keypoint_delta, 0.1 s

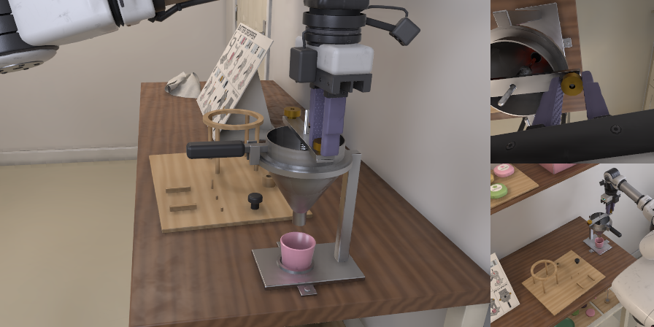R 102 194 552, 1 100 -1, 28 -1 -96, 24. Camera 429, 1 38 93, 100 -2 0

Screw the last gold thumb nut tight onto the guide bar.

R500500500516499477484500523
